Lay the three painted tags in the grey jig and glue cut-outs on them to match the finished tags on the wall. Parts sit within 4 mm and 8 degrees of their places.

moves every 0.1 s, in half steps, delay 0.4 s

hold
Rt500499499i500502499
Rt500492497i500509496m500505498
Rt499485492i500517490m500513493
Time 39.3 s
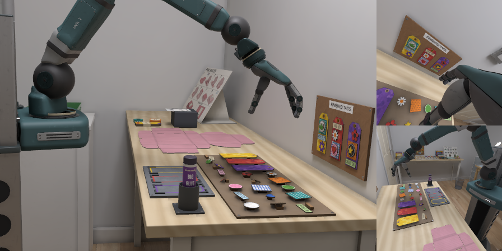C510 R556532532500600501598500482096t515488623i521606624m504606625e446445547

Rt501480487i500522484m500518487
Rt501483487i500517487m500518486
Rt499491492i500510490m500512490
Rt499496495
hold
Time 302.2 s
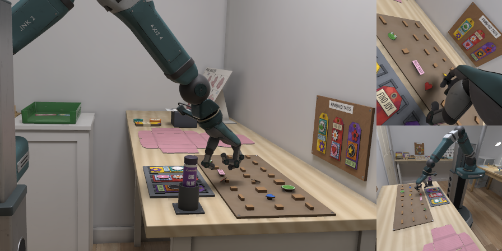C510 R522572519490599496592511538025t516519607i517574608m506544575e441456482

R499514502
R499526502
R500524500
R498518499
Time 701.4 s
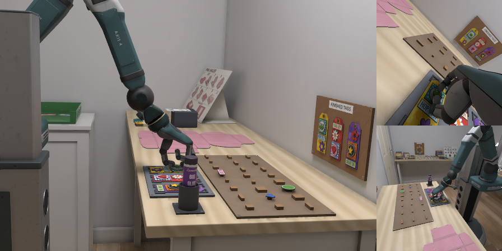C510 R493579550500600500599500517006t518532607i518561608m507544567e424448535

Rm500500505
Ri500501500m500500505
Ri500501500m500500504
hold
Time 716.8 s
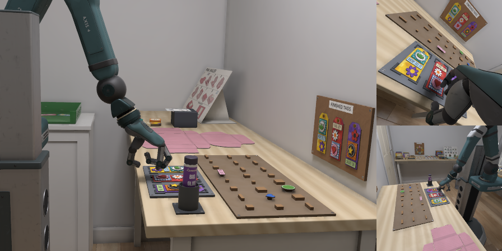C510 R472575528492600500600508498025t517519606i516574607m507543574e410440526

R496500526
R498500512500498500500
R499500504
hold
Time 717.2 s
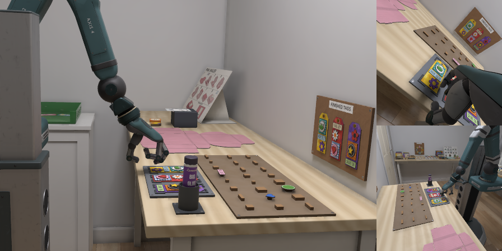C510 R470575542492600498599509513025t517519606i516574607m507543574e410440531

B499500500
B491500500
B477500500
B461500500
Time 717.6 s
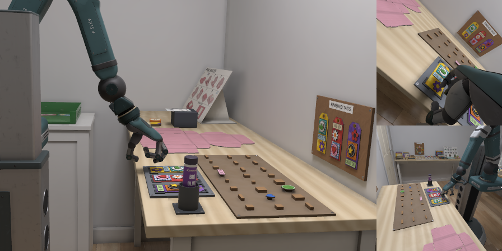C510 R469575545491600499599509514025t517519606i516574607m507543574e410440532

B451500501
B447500501
B450500501
B458500500
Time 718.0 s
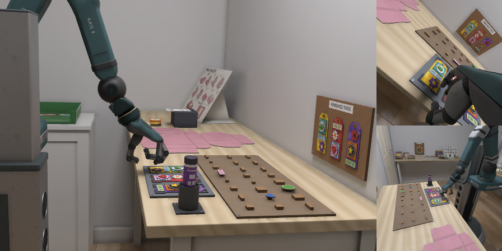C510 R470575539492600498599509514025t517519606i516574607m507543574e411440528

B472500500
B488500500
hold
hold
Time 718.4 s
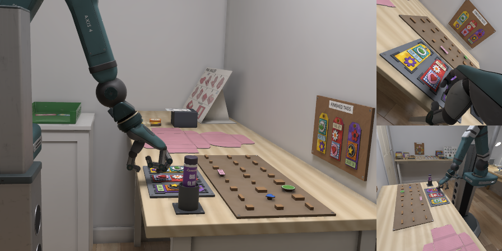C510 R474575516491600499599509515025t517519606i516574607m507543574e414440506

hold
hold
hold
hold
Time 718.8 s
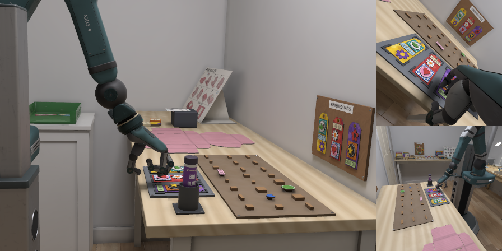C510 R475575512491600499599509515025t517519606i516574607m507543574e415440499

R500514500500500500500
R500526500
R501524503
R502514501
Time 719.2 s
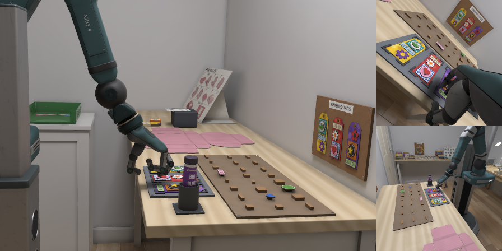C510 R475575512491600499599509515025t517519606i516574607m507543574e415440499

R500508500
R500506500
hold
hold
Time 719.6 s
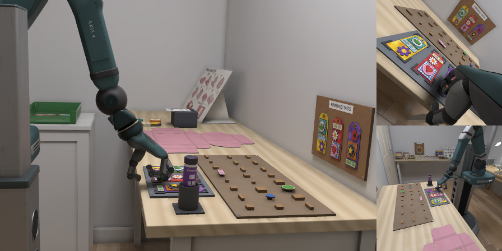C510 R475580512491600499599509515025t517519606i516574607m507543574e420442500

hold
hold
hold
hold
R500502500
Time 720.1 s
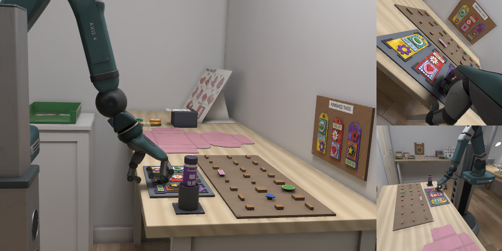C510 R475581512492600499599509515025t517519606i516574607m507543574e421443500

Ri500500501
hold
hold
Ri500501501
R499502497
hold
hold
hold
Ri499501501
hold
hold
hold
hold
hold
hold
Ri500502501
hold
Ri499502501
R501502498
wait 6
R499502497
Ri499502501
hold
R501502498
hold
hold
hold
hold
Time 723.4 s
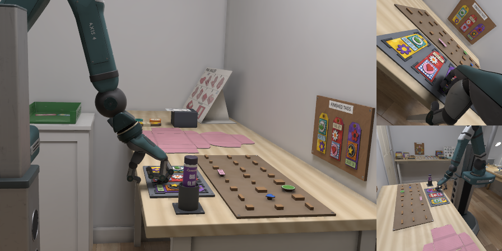C510 R475580512492600498599508515025t517519606i516575607m507543574e421443500

R501502498500502500500
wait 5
R499502497
hold
hold
R501502498
hold
hold
hold
R500500500i500501501
hold
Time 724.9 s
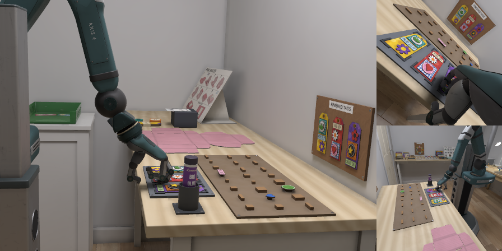C510 R475580511492600499599508514025t517519606i516575608m507543574e421443500

hold
hold
Ri499500500
hold
hold
R501502498
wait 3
Ri499500500
hold
hold
R498498499
R499496502
R500496504i500499500
R500498506500498500500
hold
R500500500500500500500
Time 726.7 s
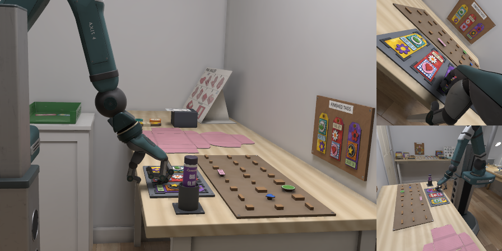C510 R475580511492600499599508514025t517519606i516575608m507543574e421443500

R501502498
Ri500501500
hold
hold
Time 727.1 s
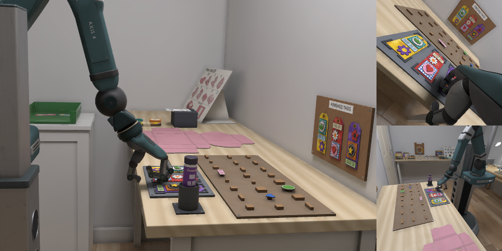C510 R475580512492600499599508515024t517519606i516574608m507543574e420442500

hold
R500502500
hold
hold
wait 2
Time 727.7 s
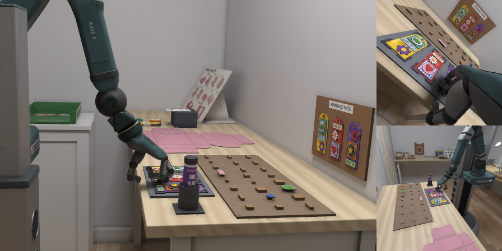C510 R475580512492600499599508515025t517519606i516575608m507543574e421443500

hold
hold
R500502500
hold
hold
R498502499
hold
hold
Ri500499500
hold
hold
R500502500i500500501
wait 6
R501502498
hold
Ri499501501
Ri499502501
hold
hold
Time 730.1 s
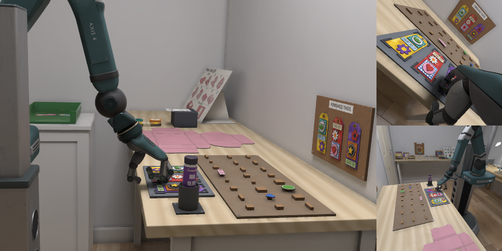C510 R475581512492600499599508515024t517519606i516574607m507543574e421443500

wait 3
R499502497i499502502
Ri499503502
hold
hold
R500498500
R500492500
R500486500
R500480500i500499499
R502466501
R504448501t498494504i499506505
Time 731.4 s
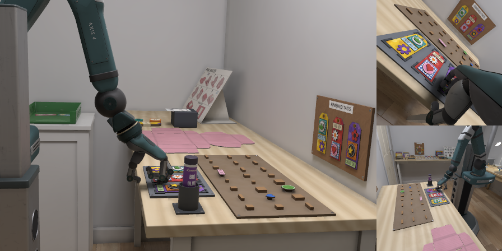C510 R475580512492600499599508515025t517519606i516575608m507543574e421443500

R513428505501500498500t499489513i499516516
R524416511501498496500t499480517i499528514
R537410516500496496500t498475511i501522507
R545412521500496494500t500481504i501511500
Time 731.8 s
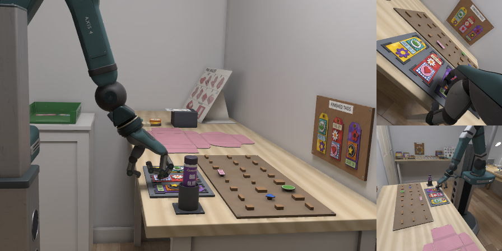C510 R475575512492600499599508514025t517519606i516576608m507543574e415440499

R547418522503496493500t501489500
R543424521502498494500t501496499
R533440515502498494500
R524460511
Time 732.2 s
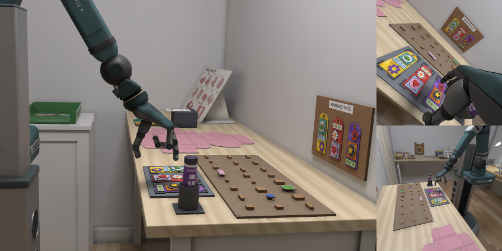C510 R480558514494600499599506516060t515499623i515603624m507543574e401435497

R512480507
hold
hold
R500500500
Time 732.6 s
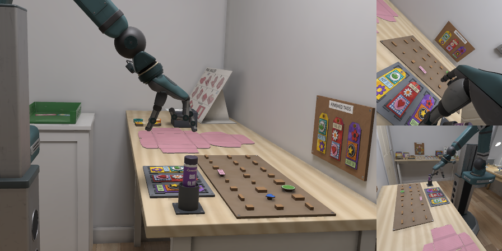C510 R489542518499600500598501518072t516487623i515606624m507543574e394434497

hold
hold
hold
hold
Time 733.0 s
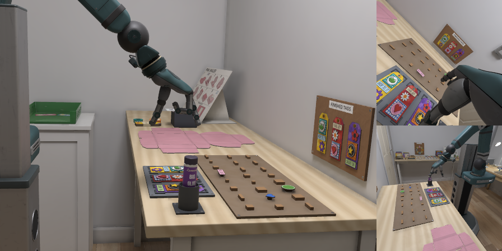C510 R491539519500600500598500518072t516488623i515606624m507543574e394433497

hold
hold
hold
hold
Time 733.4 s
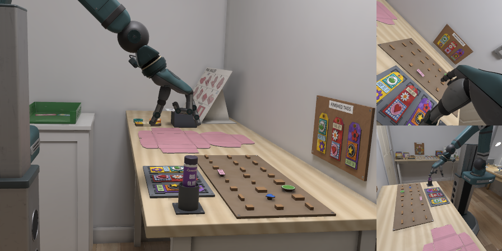C510 R491539519500600500598500518072t516488623i515606624m507543574e394433497

hold
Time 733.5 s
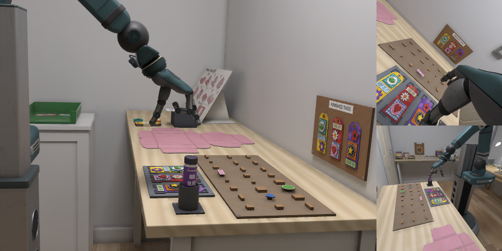C510 R491539519500600500598500518072t516488623i515606624m507543574e394433497

hold
hold
hold
hold
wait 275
done
